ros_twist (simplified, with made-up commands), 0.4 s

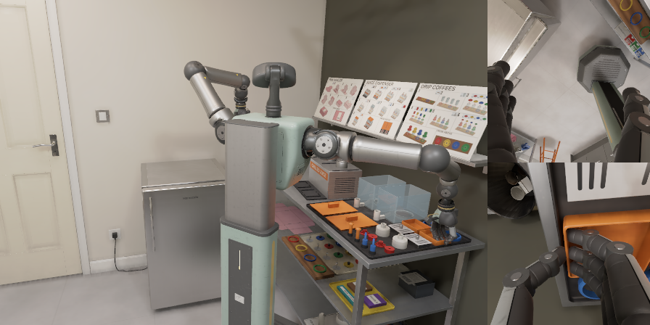R 402 -652 30, 13 -9 -99, 63 78 0, 0, tips 0 -10 144, 23 6 146, 0 6 146, -23 6 146. L 392 399 360, 0 0 -100, 0 -100 0, 126, tips 0 76 145, 23 -74 147, 0 -74 147, -23 -74 147. Base. Camera -1151 -684 728, 79 54 -27, 57 -82 1

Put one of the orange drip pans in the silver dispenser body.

right_twist: {linear: {x: 0.000, y: -0.002, z: 0.035}, angular: {x: 0.00, y: 0.01, z: 0.00}}
right_gripper: {position: 0.000}
right_thumb: {thumb_x: 0.000, thumb_y: 0.000, thumb_z: 0.000}
right_index: {index_x: 0.000, index_y: 0.002, index_z: 0.003}
right_middle: {middle_x: 0.000, middle_y: -0.002, middle_z: 0.002}
right_ring: {ring_x: 0.000, ring_y: -0.002, ring_z: 0.002}
left_twist: {linear: {x: 0.000, y: -0.001, z: 0.000}, angular: {x: 0.00, y: 0.00, z: 0.00}}
left_gripper: {position: 0.126}
left_thumb: {thumb_x: 0.000, thumb_y: 0.000, thumb_z: 0.000}
left_index: {index_x: 0.000, index_y: 0.000, index_z: 0.000}
left_middle: {middle_x: 0.000, middle_y: 0.000, middle_z: 0.000}
left_ring: {ring_x: 0.000, ring_y: 0.000, ring_z: 0.000}
cmd_vel: {linear: {x: 0.000, y: 0.000}, angular: {z: -0.002}}
